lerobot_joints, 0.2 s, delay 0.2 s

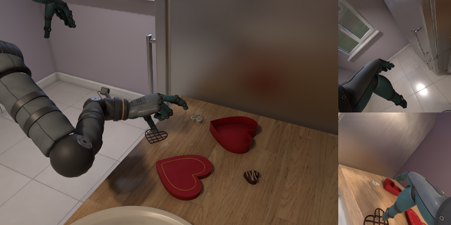R joints -33 60 -1 129 -33 -82 98, 367 -443 974, 43 -51 -74, 48 -57 67, 96, tips 15 -12 123, 23 106 124, 6 106 125, -10 41 66, -21 39 60. L joints 105 20 -78 109 72 -101 85, 426 -5 1162, 0 0 -100, -100 0 0, 96, tips 15 12 123, 21 -106 124, 4 -106 125, -13 -107 122, -28 -104 102. Torso joints 790. Camera -289 -777 1492, 74 38 -56, 45 -89 0
{"right_j1.pos": -33.0, "right_j2.pos": 60.5, "right_j3.pos": -0.7, "right_j4.pos": 129.0, "right_j5.pos": -33.0, "right_j6.pos": -82.2, "right_j7.pos": 98.4, "right_grip.pos": 100, "right_thumb_x.pos": 15.1, "right_thumb_y.pos": -12.3, "right_thumb_z.pos": 123.0, "right_index_x.pos": 23.2, "right_index_y.pos": 105.6, "right_index_z.pos": 124.3, "right_middle_x.pos": 6.1, "right_middle_y.pos": 106.3, "right_middle_z.pos": 125.3, "right_ring_x.pos": -9.7, "right_ring_y.pos": 40.5, "right_ring_z.pos": 66.3, "right_little_x.pos": -21.1, "right_little_y.pos": 39.1, "right_little_z.pos": 59.8, "left_j1.pos": 104.8, "left_j2.pos": 20.3, "left_j3.pos": -77.5, "left_j4.pos": 109.3, "left_j5.pos": 71.5, "left_j6.pos": -100.7, "left_j7.pos": 84.9, "left_grip.pos": 100, "left_thumb_x.pos": 15.0, "left_thumb_y.pos": 12.0, "left_thumb_z.pos": 123.1, "left_index_x.pos": 21.1, "left_index_y.pos": -105.6, "left_index_z.pos": 124.2, "left_middle_x.pos": 4.0, "left_middle_y.pos": -106.2, "left_middle_z.pos": 125.3, "left_ring_x.pos": -12.6, "left_ring_y.pos": -106.9, "left_ring_z.pos": 121.5, "left_little_x.pos": -28.2, "left_little_y.pos": -104.4, "left_little_z.pos": 102.2, "t1.pos": 789.6}

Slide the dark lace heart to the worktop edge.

{"right_j1.pos": -30.2, "right_j2.pos": 58.5, "right_j3.pos": -4.9, "right_j4.pos": 127.7, "right_j5.pos": -35.6, "right_j6.pos": -82.5, "right_j7.pos": 98.4, "right_grip.pos": 100, "right_thumb_x.pos": 14.9, "right_thumb_y.pos": -12.0, "right_thumb_z.pos": 123.1, "right_index_x.pos": 22.6, "right_index_y.pos": 105.6, "right_index_z.pos": 124.3, "right_middle_x.pos": 5.4, "right_middle_y.pos": 106.3, "right_middle_z.pos": 125.3, "right_ring_x.pos": -9.8, "right_ring_y.pos": 40.7, "right_ring_z.pos": 66.2, "right_little_x.pos": -20.5, "right_little_y.pos": 38.4, "right_little_z.pos": 60.1, "left_j1.pos": 104.9, "left_j2.pos": 20.3, "left_j3.pos": -77.5, "left_j4.pos": 109.1, "left_j5.pos": 71.6, "left_j6.pos": -100.7, "left_j7.pos": 84.7, "left_grip.pos": 100, "left_thumb_x.pos": 15.0, "left_thumb_y.pos": 12.0, "left_thumb_z.pos": 123.1, "left_index_x.pos": 21.1, "left_index_y.pos": -105.6, "left_index_z.pos": 124.2, "left_middle_x.pos": 4.0, "left_middle_y.pos": -106.2, "left_middle_z.pos": 125.3, "left_ring_x.pos": -12.6, "left_ring_y.pos": -106.9, "left_ring_z.pos": 121.5, "left_little_x.pos": -28.2, "left_little_y.pos": -104.4, "left_little_z.pos": 102.2, "t1.pos": 788.8}
